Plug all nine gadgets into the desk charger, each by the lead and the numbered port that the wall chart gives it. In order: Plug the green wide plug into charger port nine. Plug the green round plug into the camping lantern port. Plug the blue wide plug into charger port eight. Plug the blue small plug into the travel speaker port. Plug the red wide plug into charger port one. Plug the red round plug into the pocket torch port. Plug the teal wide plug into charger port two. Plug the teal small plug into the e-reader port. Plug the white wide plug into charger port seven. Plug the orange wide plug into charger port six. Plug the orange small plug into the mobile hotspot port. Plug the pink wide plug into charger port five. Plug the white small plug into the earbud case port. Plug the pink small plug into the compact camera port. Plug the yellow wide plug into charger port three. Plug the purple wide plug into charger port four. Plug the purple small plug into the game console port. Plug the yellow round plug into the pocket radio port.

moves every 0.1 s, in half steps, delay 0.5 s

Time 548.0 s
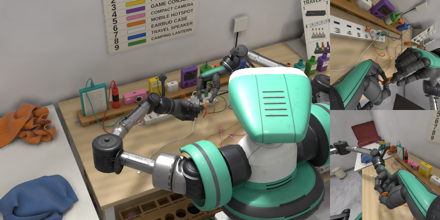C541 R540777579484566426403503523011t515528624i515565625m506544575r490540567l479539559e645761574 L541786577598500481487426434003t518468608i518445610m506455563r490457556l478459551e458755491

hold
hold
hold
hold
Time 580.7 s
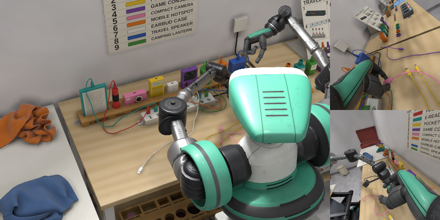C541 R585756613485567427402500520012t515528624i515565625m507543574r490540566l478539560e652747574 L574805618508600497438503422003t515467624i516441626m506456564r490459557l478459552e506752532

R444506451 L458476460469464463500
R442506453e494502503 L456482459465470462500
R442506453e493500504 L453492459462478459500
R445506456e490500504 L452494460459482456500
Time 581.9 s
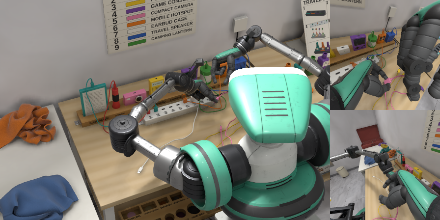C541 R552761586486567427402500519012t515528624i515565625m507543574r490540566l478539560e651751574 L551788593578558476500462408004t515467624i516441626m506455563r490457555l478458551e468753508

R490518495 L477498475477490475500
R494512497 L485500484485496484500
L492500491492498491500
R500502500 L499500496
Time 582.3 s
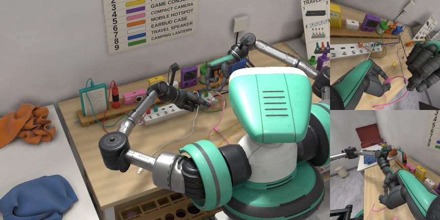C541 R547768583485567427402500519012t515528624i515565625m507543574r490540566l478539560e649754574 L542786584594523475495437422004t515467624i516441626m506455563r490457556l478458551e462761497

R500500500
hold
hold
hold
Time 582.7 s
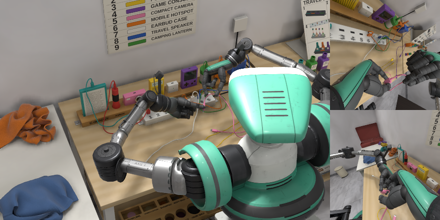C541 R545772582485567427402500520012t515528624i515565625m507543574r490540566l478539560e648756574 L537785579598502480488426433004t516467624i516441626m506455563r490457556l478458551e459763490

hold
R494502497
R489506494501498499500
R481510488501496499500
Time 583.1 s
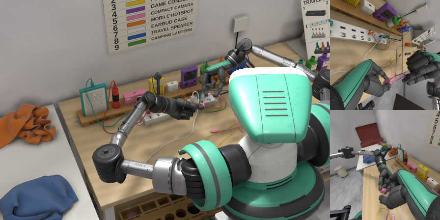C541 R545772582485567427402500520012t515528624i515565625m507543574r490540566l478539560e648756574 L537785578598500481487426435004t516467624i516441626m506455563r490457556l478458551e458764489

R474514486500496500500e477500508
R474522489499496499500e479502506
R478528494499496499500
R487530498
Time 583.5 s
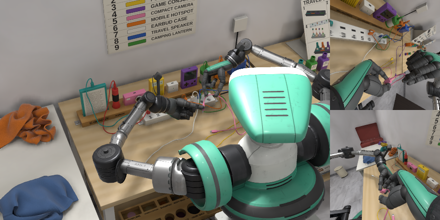C541 R545772582485567427402500520012t515528624i515565625m507543574r490540566l478539560e648756574 L537785578598500481487426435004t516467624i516441626m506455563r490457556l478458551e458764489

R494530500
R499526499
R499522496
R499514496
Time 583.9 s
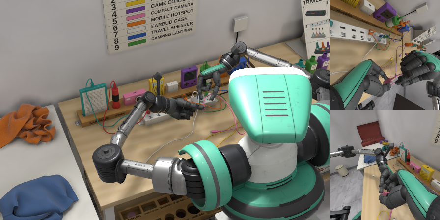C541 R540776580488567427401501517012t515528624i515565625m507543574r490540566l478539560e644756575 L537785578598500481487426435004t516467624i516441626m506455563r490457556l478458551e458764489

R499510496
hold
hold
R501498499
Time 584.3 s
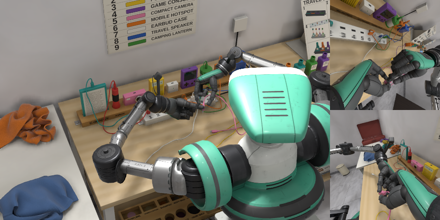C541 R538782580489567426401501516012t515528624i515565625m507543574r490540566l478539560e642759576 L537785578598500481487426434004t516467624i516441626m506455563r490457556l478458551e458764489

hold
hold
hold
hold
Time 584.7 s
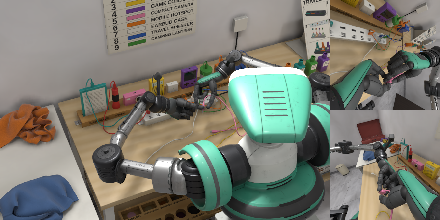C541 R538784579489567426401501516012t515528624i515565625m507543574r490540566l478539560e642760575 L537785578598500481487426435004t516467624i516441626m506455563r490457556l478458551e458764489

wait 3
R500500500503498500500i500499500
R501500499506498500500t500504501i500495500
Lt500488496i502512496
Rt500504500i500494500
R500498500501500501500t500506500i501494500
Rt500506500i501494500
Rt500505500i501494500
Rt500504500i500499500
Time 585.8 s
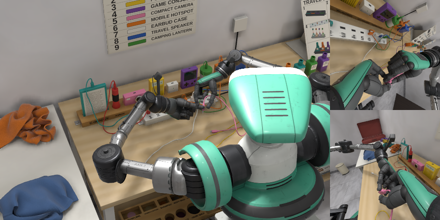C541 R538784579489568427401501515010t515529624i515564626m507543574r490540566l478539560e642760575 L537785578598500481487426435004t516467624i516441626m506455563r490457556l478458551e458764489

Rt500506498i501492498
Rt501511497i502487496m500500497r500500497l501500498
Rt501513496i502486495
Ri502486495m500500497r500500497l501500497
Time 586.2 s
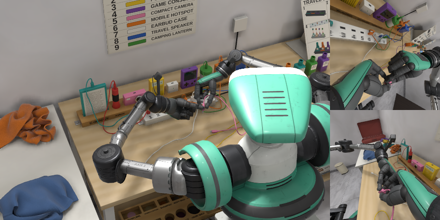C541 R538784579489569428401500515000t515535625i516558626m507543574r490540566l478539560e643760575 L537785578598500481487426435004t515467624i516441626m506455563r490457556l478458551e458764489

Rm500500497r500500497 Lt501491497i501509497
Rm500500497l500500498 Lt500497499i500503499
Rm500500497r500500497l500500498 Lt500501500i500499500
Lt500501500i500499500
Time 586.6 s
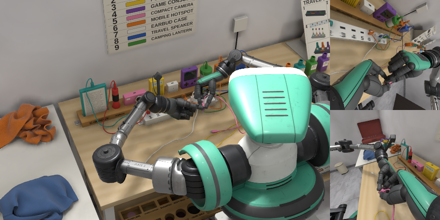C541 R538784579489569428401500515000t515537625i516556627m507543573r490540565l479539559e643760575 L537785578598500481487426435004t515467624i516441626m506455563r490457556l478458551e458764489

Rm500500497r500500497l500501498 Lt500502500i500498500
Lt500502500
Rm500500497r500501498l500501498 Lt500505500i499494500m500500502r500501501l500501501
Lt501504500r500501502
Lm500501507r500502506l501502505
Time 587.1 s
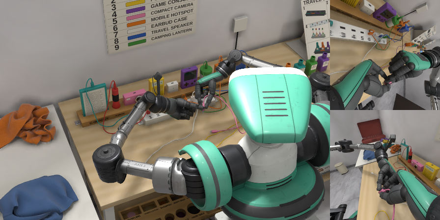C541 R538784579489569428401500515000t515537625i516556626m507544568r490540561l479539555e643760575 L537785578598500481487426434005t514468624i515440626m506455563r490457556l478458551e458764489

Rm500501499r499501499l500501499 Lm500501504r500501504l501501503
Lm500501506r500503504l501501505
Lm500500505r500501505l501500504
Rr500501499l500500499 Li500501499m500500505
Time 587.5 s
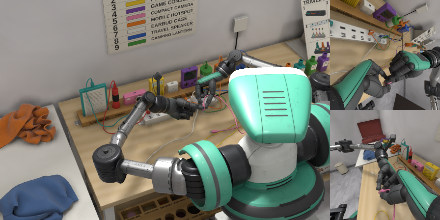C541 R538784579489569428401500515000t514537625i516556626m507544565r491540558l479541553e643760575 L537785578598500481487426434010t514471624i515437626m506455563r490457556l478459551e458764489

Lr500499503l500500502
hold
L496502498
L493504496
